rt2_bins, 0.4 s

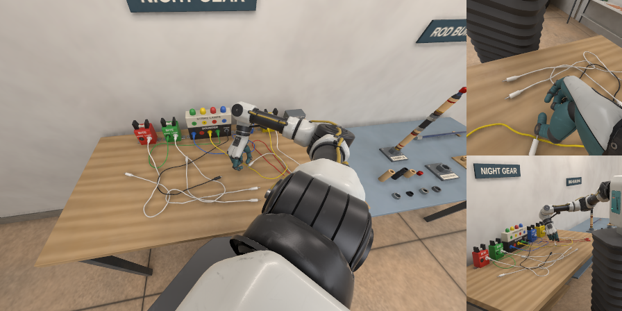R 267 -433 59, -38 -3 -93, 9 99 -7, 12, tips 17 28 106, 17 66 108, 6 44 74, -10 40 66, -21 39 60. Base. Head -51 49. Camera 48 -67 627, 40 -51 -76, -78 -62 1

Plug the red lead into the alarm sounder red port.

0 110 129 126 137 130 156 223 128 128 128 128 128 128 128 128 128 128 128 128 128 128 128 128 128 128 128 128
